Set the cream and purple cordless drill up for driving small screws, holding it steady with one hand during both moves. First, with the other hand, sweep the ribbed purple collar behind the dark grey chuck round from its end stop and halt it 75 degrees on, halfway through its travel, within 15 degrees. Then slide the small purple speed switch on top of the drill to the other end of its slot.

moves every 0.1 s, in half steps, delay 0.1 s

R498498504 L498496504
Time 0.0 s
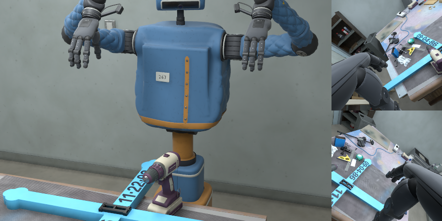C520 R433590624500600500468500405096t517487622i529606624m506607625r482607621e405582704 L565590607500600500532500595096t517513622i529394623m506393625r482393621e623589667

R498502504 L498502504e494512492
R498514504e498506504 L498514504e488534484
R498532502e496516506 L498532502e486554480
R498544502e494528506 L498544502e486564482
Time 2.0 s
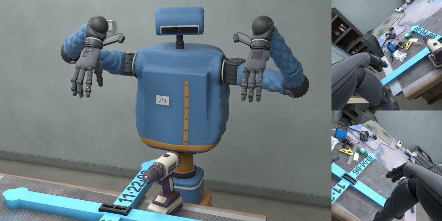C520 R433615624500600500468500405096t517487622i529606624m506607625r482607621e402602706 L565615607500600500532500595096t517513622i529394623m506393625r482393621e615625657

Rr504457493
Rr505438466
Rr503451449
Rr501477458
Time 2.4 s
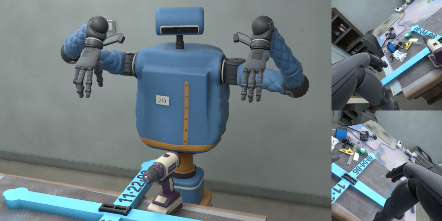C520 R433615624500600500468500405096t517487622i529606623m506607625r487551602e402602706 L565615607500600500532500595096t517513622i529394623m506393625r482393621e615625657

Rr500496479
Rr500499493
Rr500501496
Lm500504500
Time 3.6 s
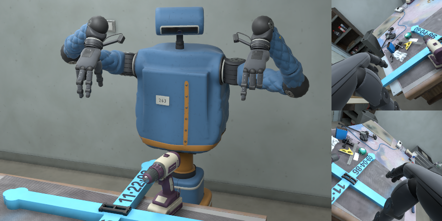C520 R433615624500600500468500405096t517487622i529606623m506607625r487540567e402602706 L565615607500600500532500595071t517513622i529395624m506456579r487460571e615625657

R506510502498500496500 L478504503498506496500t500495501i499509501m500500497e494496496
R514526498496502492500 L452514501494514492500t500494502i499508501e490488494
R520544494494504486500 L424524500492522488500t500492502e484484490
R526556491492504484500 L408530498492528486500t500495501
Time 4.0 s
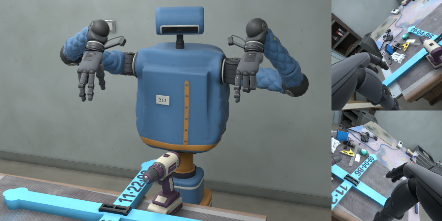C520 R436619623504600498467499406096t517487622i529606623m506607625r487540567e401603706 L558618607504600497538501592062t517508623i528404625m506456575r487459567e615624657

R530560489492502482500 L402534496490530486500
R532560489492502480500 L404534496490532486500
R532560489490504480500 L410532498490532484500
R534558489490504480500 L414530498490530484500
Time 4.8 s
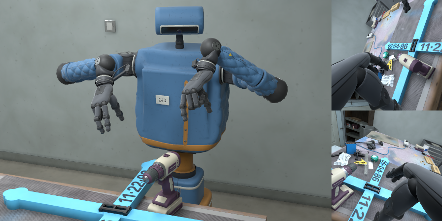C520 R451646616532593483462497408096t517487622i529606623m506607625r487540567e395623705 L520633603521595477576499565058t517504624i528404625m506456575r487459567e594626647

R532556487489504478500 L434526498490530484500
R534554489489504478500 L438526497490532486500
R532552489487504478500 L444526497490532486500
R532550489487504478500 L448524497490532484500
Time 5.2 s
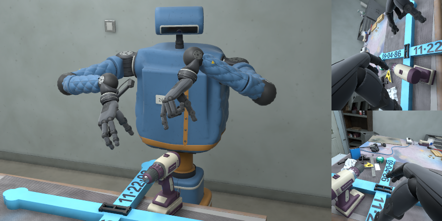C520 R459658613546585475458496409096t517487622i529606623m506607625r487540567e395634705 L506639602525590464589493546058t517504624i528404625m506456575r487459567e583628644

R532548487489504476500 L450524497488530484500
R530546487489504476500 L454524499488530486500
R528544487489506478500 L460522499490532486500
R530542489489506478500 L464520497490532484500
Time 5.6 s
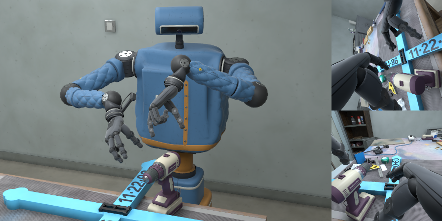C520 R465669609559574467455496411096t517487622i529606623m506607625r487540567e397646706 L495644600526583451596485525058t517504624i528404625m506456575r487459567e575629643

R530540489487504478500 L466520497490530484500
R528538489487504478500 L470520497490530484500
R526536489489504478500 L476518497490532484500
R526534489489504476500 L478516499490532486500
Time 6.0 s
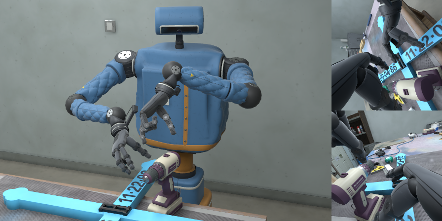C520 R472677606569560460451497413096t517487622i529606623m506607625r487540567e401658707 L488649598523576439596474503058t517504624i528404625m506456575r487459567e570630643

R526530487489506476500 L484516498490530486500
R526528489489506478500 L488516498490530484500
R526524489487504478500e550572515 L490514496490532484500
R526524489487504478500e577596526 L494514496490532484500
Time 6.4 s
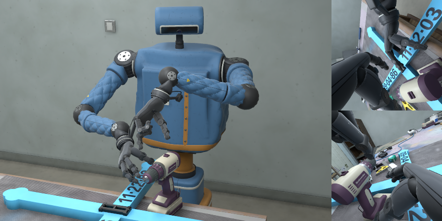C520 R478684603576544453448499414096t517487622i529606623m506607625r487540567e408670709 L484653597516569429591462484058t517504624i528404625m506456575r487459567e568631643

R520520492492504482500e583588528 L498510498492526488500
R512514496494504486500e567558522 L502504500494518490500
R506506498496504492500e538528511 L502502502496510494500
hold
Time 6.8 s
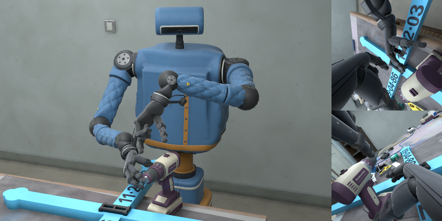C520 R481688601580532449446500416096t517487622i529606623m506607625r487540567e422687715 L483655596508563423583453471058t517504624i528404625m506456575r487459567e568631643

hold
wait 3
R502496504
R502494506 L500494504
hold
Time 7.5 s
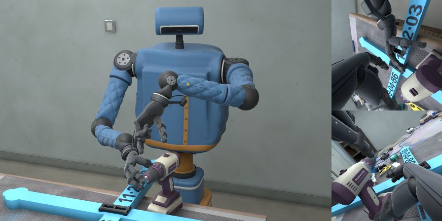C520 R481688600580531448446500416096t517487622i529606623m506607625r487540567e424689715 L483655596508563423583453470058t517504624i528404625m506456575r487459567e568631643

hold
L502498504
hold
R504500500t500503501i500497501m500497500 L502498500t500497500i500505500
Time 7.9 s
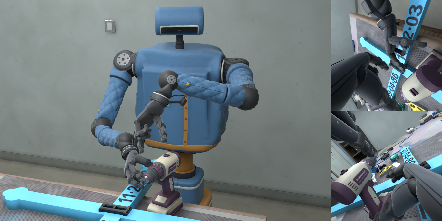C520 R482687601580531448446500416096t517487622i529606623m506607625r487540567e424689715 L483655596508563423583453470058t517504624i528404625m506456575r487459567e568631643

R522508487498498500500t500508502i499492501m500491500e536506489 L502506492t500492500i500506500
R541516475t500512502i499489501m500488500e566510482 L502514482t500489500i500506500
R551520469t500511501i499488500m500488500e582508480 L503520474500502500500t500496499i500506500
R549516469t500511500i499489500m500488500e582504480 L505522470t500496499i500505500
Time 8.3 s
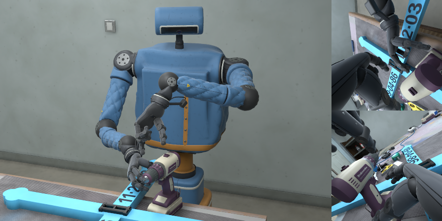C520 R486690598580531449447500415087t517494624i528598625m506599625r487540567e431690714 L483657594508563423583453470048t517497624i528409625m506456575r487459567e568632643

R541514477t500509500i499488500m500488500e568500484 L505524470t500497500i500506500
R528508487t500510500i499488500m500488500e548496489 L503522470t500487500i499513500m500500497r500500498
R514500496t500511500i499489500m500488500 L501522472t500499500i500500501m500500499r500501500
Rt500510500i499490500m500489500 L503524472i500497500m500500501
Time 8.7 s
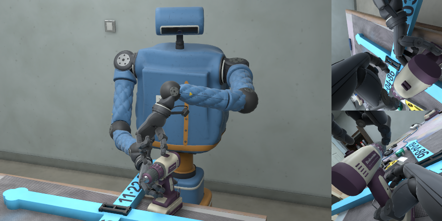C520 R495693592580531449447500415060t517507624i527583625m506584625r487540567e445691711 L484662586508563423583453469038t517491623i527418625m506456574r487459566e567635643

Rt500509500i500501500m500495500 L503524470m500500502r500500501
Rt500499500i500499500m500500499 L503522472m500500501
Rt500510499i499493499m500496499r500500498 L502516480i500499500
Rt501521496i499486498m500490497r500500497 L502508488
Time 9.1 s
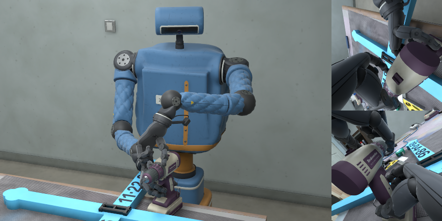C520 R495693592580531449446500416049t517513624i527580625m506577625r487540567e446690711 L485668579508563423583453470041t517493623i527415625m506456575r487460567e565637643

Rt502527494i499484497m500487496
Rr500500497 L500498502
Rt502529493i499482496m500484496r500500497
hold
Rm500485496r500500497
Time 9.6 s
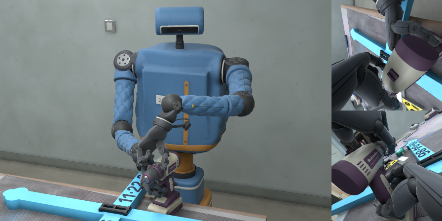C520 R496693592580531449446500416045t517515624i526577625m506575624r487540561e447690711 L485670577507563423583453470041t517493623i527414625m506456575r487460567e564637644

Ri499482497
hold
Rr500501498 L498496504
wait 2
Rr500501498 Lt500499500
L500496506t500493500i500506500
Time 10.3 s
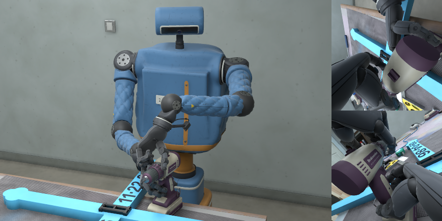C520 R496693592580531449446500416045t517515624i526577625m506575624r487541558e446690711 L485670577508563423583453470041t517493623i527414625m506456575r487460567e564637644

Lt500488500i499512500
Lt500488500i499512500
Lt500491500i500505500
Lt500502500i500503499
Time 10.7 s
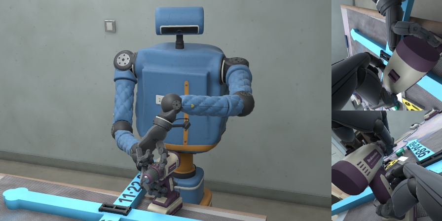C520 R496693592580531449446500416045t517515624i526577625m506575624r486542556e447690711 L485669577507563423583453470029t517485623i526423625m506456575r487460567e564637644

L500498504500500502500t501494499i499510498m500500498r500500498
L500496502504500508500t501486498i498518496m500500497r500500497
L504494500510498516500t502482497i499519496m500500497
L506494500515500524500t502480497i498520495m500500497r500500497
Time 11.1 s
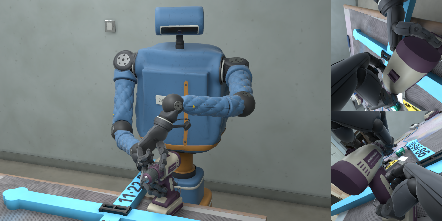C520 R496693592580531449446500416045t517515624i526577625m506575624r486542556e447690711 L485669577505565424585457469027t516484623i526425625m506456573r487460564e564638644

L506494500519500530500m500500497r500500497
L506494500521500532500i498521495m500500497
L506494498521500534500m500500497r500500497
L506496498521500534500
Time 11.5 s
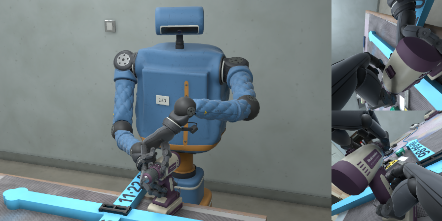C520 R496693592580531449446500416045t517515624i526577625m506575624r486542556e447690711 L486669577490575434592481465026t515484623i526426625m506456569r487460561e569642644

L508496498521500532500m500500497r500500497
L506496498521502532500
L506498498519502532500t504481497m500500497r500499498
L506498500519500532500
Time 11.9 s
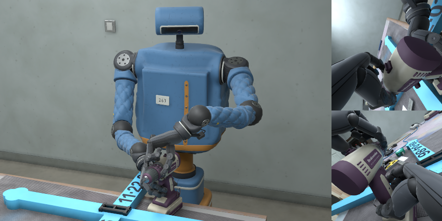C520 R496693592580531449446500416045t517515624i526577625m506575624r486542556e447690710 L486669577471579447593510464026t516483623i526425625m506456566r487459558e572647645

L506500500521500532500
L506500498521500534500m500499498r500499499
L506500500521500532500
L506502500521500532500
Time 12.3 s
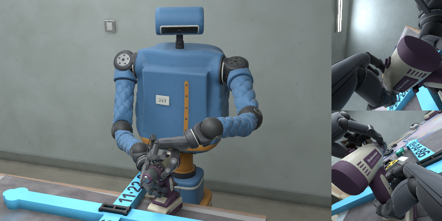C520 R496693592580531449446500416045t517515624i526577625m506575624r486542556e447690710 L487669576451577459587538468026t516483623i526425625m506455564r487458557e572653647

L506502500521500532500
L506502500519500532500
L504502500519500532500
L504502502517500526500
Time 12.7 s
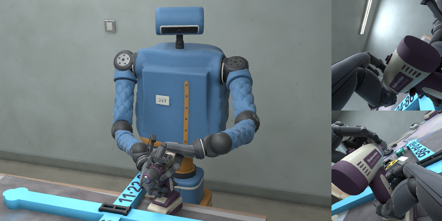C520 R496693592580531449446500416045t517515624i526577625m506575624r486542556e447690710 L488669576434569470575561475027t516483623i526425625m506455563r486458557e570658648

L502502502512500520500
L500500502508500512500
hold
hold
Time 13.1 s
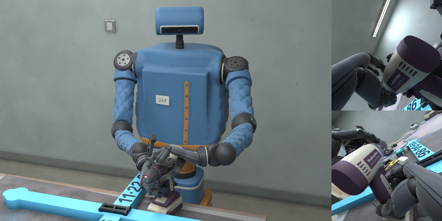C520 R496693592580531449446500416045t517515624i526577625m506575624r486542556e447690710 L488670575425562476566573481027t516483623i526425625m506455563r486458557e568661649

L500498504t503486498i499516497
Lt501495499i500506499
L500496506t500501500i500499500
L504492506t500502500i500499500e506492496
L516482512t500502500i500499500
L532468517498500498500t500502500i500499500
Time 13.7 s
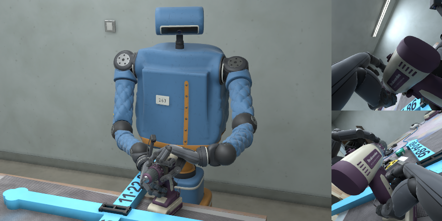C520 R496693592580531449446500416045t517515624i526577625m506575624r486542556e446690711 L489669575425562476566572481029t516484623i526422625m506455563r486458557e569661649

L541462529494500492500t500505500i500495500m500501502r500501502
L543462541492500486500t501509500i501491500m500501507r500501505
L545470549488502482500m500501508r500501505
L545482551486502480500m500501507r500501506
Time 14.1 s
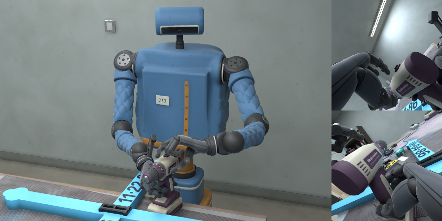C520 R496693592580531449446500416045t517515624i526577625m506575624r486542556e446691711 L497663580429565473570568479036t516489623i527418625m506456565r487459559e582663651

L537492547488500482500m500500505r500501505
L527496537492500486500m500500504r500501504e546492511
L515498522496502492500
L504496510r500500501
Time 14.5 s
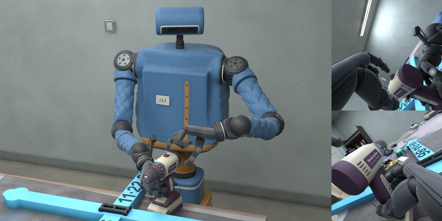C520 R496693592580531449446500416045t517515624i526577625m506575624r486542556e446691710 L506661589438571467579556473043t517494623i527414625m506457573r487460565e596662654

hold
R498496504
Rt503529493r500501500 L498500504
L498508502
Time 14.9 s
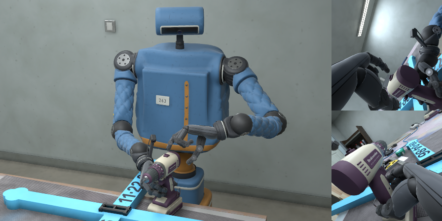C520 R496693592580531449446500416045t517515624i526577625m506575624r486542556e446691710 L506661590439572467579555472043t517494623i527414625m506457575r487460566e597662655

L498516500
L498516498
L496510498
L492502494
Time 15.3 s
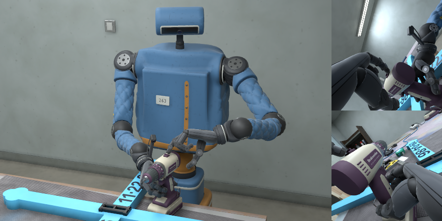C520 R496693592580531449446500416045t517514623i526577625m506575624r486543556e446691710 L506665589439572467579555472043t517494623i527414625m506457575r487460566e596663655

L488498488
L484500484
L486500484500498498500
L488498490
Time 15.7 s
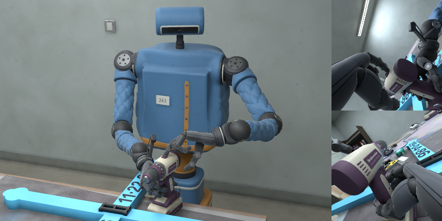C520 R496693592580531449446500416045t517515623i526577625m506575624r486543556e446691710 L504665586438572468578555472043t517494623i527413625m506457575r487460566e592663654

L492500492
Li500502500
L496500498
L496494500
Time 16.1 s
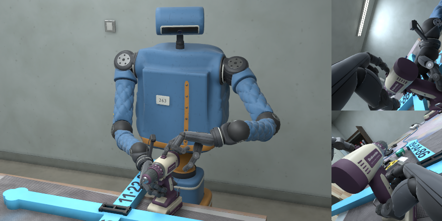C520 R495693591580531449446500416045t518515623i526578625m506575624r486543556e446690710 L503665585438572468579555472044t517494623i527412625m506457575r487460566e590662652

L498486502i500503500
L500468504
L502456508
L502464510i500499500
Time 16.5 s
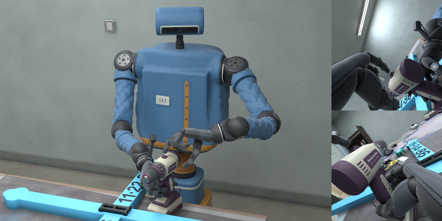C520 R496693592580531449446500416045t517514623i526577625m506575624r486543556e446691710 L503661585439572467579555472042t517494623i527415625m506457575r487460566e591661652

Rt503528494i499483496m500487496
L500496504
hold
Rt502521497i499488498m500490498 L500496504t500502500i500497500
Rt501507500i500496500m500496500 L502488506t500508500i501491500
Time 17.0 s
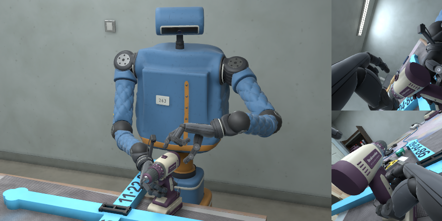C520 R496693592580531449446500416045t517514623i526577625m506575624r486543556e446691710 L504658586439572467579554473043t517494623i527414625m506457575r487460566e592659652

R496496506t500499500i500501500m500501500 L506480508t500512500i501487500
R496496506t500499500i500501500m500501500 L508472510t500516499i501488500
R494494506t500499500i500501500m500502500 L510468512i501490499
R482490514t500498500i500502500m500502500e476498503 L512464512
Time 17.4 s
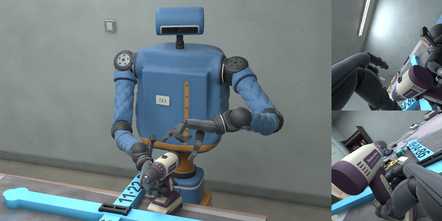C520 R495693592580531449446500416049t517512624i526579625m506577625r486543556e446691711 L506654587439572467579554473065t517509623i529399625m506457575r487460566e593658652

R471486523t500495500i500505500m500506500r500499502e456500507 L512464510i500497499
R455480531t500492499i501510499m500512499r500499505 L512466512t500501500
R447476535t500488499i501516499m500515499r500499505 L512468512
R445468537t500486500i501515500m500517500r500499505 L512464510e510480498
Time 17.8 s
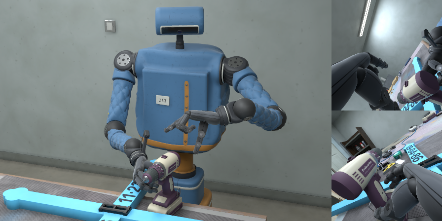C520 R488690597580531449446500416064t517506623i527587625m506586625r487542560e438692713 L509647588439572467579554473070t517513622i529396624m506457575r487460566e595655652

R445464537t500484499i501512500m500517500r500499505 L512464510
R447458537t500488498i501507499m500513500r500499504 L512466510
R451458533t500493499i501506499r500499503 L512468510
R461462527m500503500e468498513 L510472510
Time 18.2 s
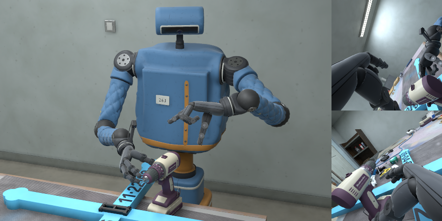C520 R476682604580531449446500416096t517489622i529603624m506605625r487541565e427692719 L512640590439572467579554473070t517513622i529397624m506457575r487460566e598652651

R472472521 L506480508
R486484512 L502488506
hold
L500496504
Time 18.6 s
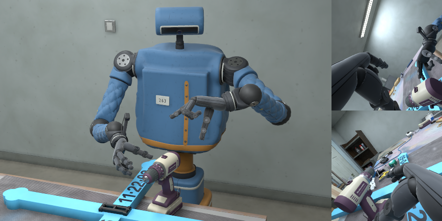C520 R471678607580531449446500416096t517487622i529606623m506607625r487540566e421692721 L513637591439572467579554472070t517513622i529397624m506457575r487460566e599650651

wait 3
R498498502
R496498502
hold
hold
